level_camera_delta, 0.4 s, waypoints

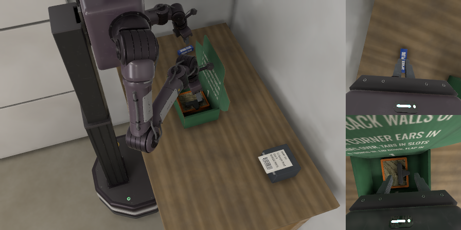R 105 1111 882, 25 96 8, 32 0 -95, 60. L 70 1157 1262, 25 96 14, 51 0 -86, 8. Base. Camera 1235, 0 82 57, 100 0 0

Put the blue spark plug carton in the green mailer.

R500500501500501501500 L498506498499500502544 B500500500
